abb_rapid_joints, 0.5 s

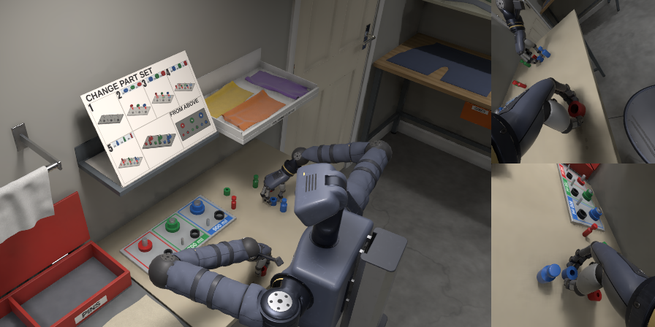R joints 43 97 -67 102 125 -41 -59, 409 -461 22, -1 0 -100, 72 70 0, 22, tips 14 25 124, 24 62 126, 6 64 125, -10 40 63, -21 39 57. L joints 90 9 -112 123 51 -42 45, 280 -121 19, 0 0 -100, -7 100 0, 28, tips 15 -23 124, 23 -67 125, 6 -67 125, -10 -40 62, -21 -40 56. Torso joints 620. Base. Camera -209 986 1431, 36 -70 -62, -87 -49 4
T_ROB_R: MoveAbsJ [43.3,96.9,-66.6,101.9,124.7,-41.4,-59.2], vmax, fine, tool0;
T_ROB_R: g_MoveTo 22.2;
T_ROB_R: Set_thumb [14.5,25.4,124.4];
T_ROB_R: Set_index [24.1,61.8,125.7];
T_ROB_R: Set_middle [6.1,63.6,125.2];
T_ROB_R: Set_ring [-9.7,40.5,63.1];
T_ROB_R: Set_little [-21.0,38.9,56.9];
T_ROB_L: MoveAbsJ [90.2,8.7,-111.5,122.9,51.5,-42.3,45.4], vmax, fine, tool0;
T_ROB_L: g_MoveTo 28.5;
T_ROB_L: Set_thumb [15.3,-23.4,124.2];
T_ROB_L: Set_index [23.3,-67.0,124.9];
T_ROB_L: Set_middle [6.1,-66.6,125.2];
T_ROB_L: Set_ring [-9.9,-40.3,62.5];
T_ROB_L: Set_little [-20.9,-39.9,56.4];
Set_torso [620.4];
Set_base [0.0,0.0,0.0];

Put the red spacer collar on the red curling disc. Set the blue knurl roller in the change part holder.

T_ROB_R: MoveAbsJ [43.3,97.0,-66.4,102.1,124.6,-41.5,-59.0], vmax, fine, tool0;
T_ROB_R: g_MoveTo 7.0;
T_ROB_R: Set_thumb [17.5,46.3,118.5];
T_ROB_R: Set_index [21.8,50.8,122.7];
T_ROB_R: Set_middle [6.1,55.6,122.2];
T_ROB_R: Set_ring [-9.7,40.5,58.4];
T_ROB_R: Set_little [-20.5,39.8,52.4];
T_ROB_L: MoveAbsJ [97.7,9.8,-108.3,125.1,60.3,-41.7,44.2], vmax, fine, tool0;
T_ROB_L: g_MoveTo 13.7;
T_ROB_L: Set_thumb [16.2,-42.4,119.2];
T_ROB_L: Set_index [22.3,-59.9,123.1];
T_ROB_L: Set_middle [6.3,-56.5,122.2];
T_ROB_L: Set_ring [-9.7,-41.1,56.8];
T_ROB_L: Set_little [-21.2,-41.0,52.3];
Set_torso [619.0];
